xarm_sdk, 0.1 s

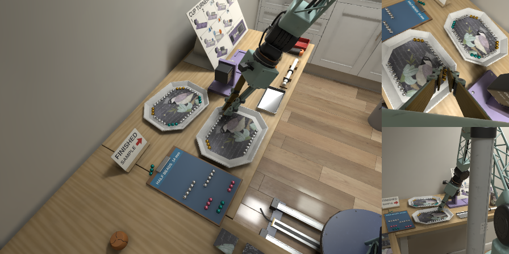R 865 -52 38, 34 33 -88, 70 -71 0, 17. Camera 651 550 756, 34 -50 -80, -87 -50 -6
arm.set_servo_cartesian([865.2, -52.3, 38.3, 180.0, -28.2, 44.4])
arm.set_gripper_position(83)

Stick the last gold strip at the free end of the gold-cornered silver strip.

arm.set_servo_cartesian([866.4, -51.0, 44.3, 180.1, -28.1, 44.4])
